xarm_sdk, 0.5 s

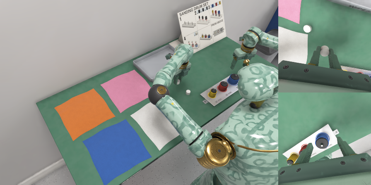R 441 -345 115, -1 0 -100, -34 -94 0, 72. L 572 16 91, 0 0 -100, 0 -100 0, 25. Base. Camera 27 675 958, 53 -38 -76, -58 -82 0
right.set_servo_cartesian([441.0, -344.8, 114.5, -179.9, 0.5, -20.1])
right.set_gripper_position(559)
left.set_servo_cartesian([572.3, 16.0, 91.0, 179.9, -0.2, 0.1])
left.set_gripper_position(190)
base.move(0.0, 0.0, 0.0)

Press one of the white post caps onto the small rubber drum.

right.set_servo_cartesian([440.9, -344.9, 114.6, -179.8, 0.4, -20.0])
left.set_servo_cartesian([488.8, -62.1, 102.3, 179.7, 0.1, 0.0])
left.set_gripper_position(0)
base.move(0.0, -0.1, 0.0)
